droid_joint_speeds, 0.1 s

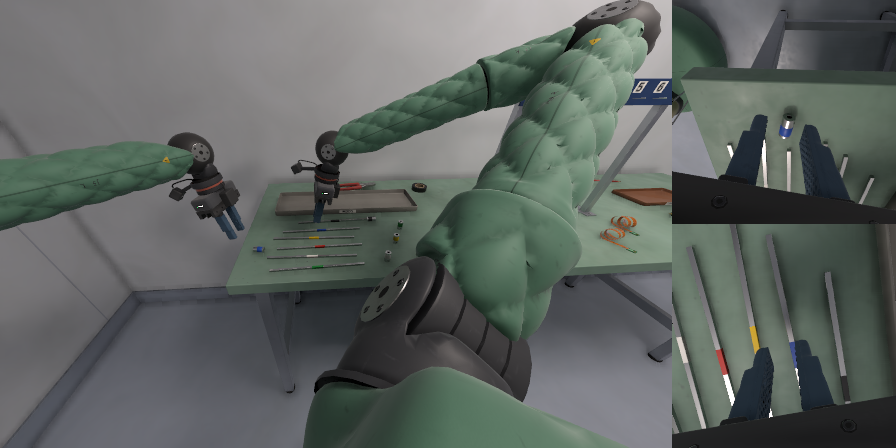R joints 32 125 -44 134 113 -53 -19, 433 -568 861, 19 14 -97, 57 -82 -1, 21. L joints 100 -7 -92 86 -67 82 -68, 570 -381 877, -23 -8 -97, 35 -94 0, 30. Torso joints 452. Camera 100 -86 1230, 40 -72 -56, -88 -48 0

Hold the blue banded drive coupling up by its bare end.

[0.12, 0.04, -0.14, -0.02, 0.09, 0.04, -0.18, 0.81, -0.04, -0.08, -0.03, -0.09, 0.02, -0.02, 0.09, 0.73, -0.001]
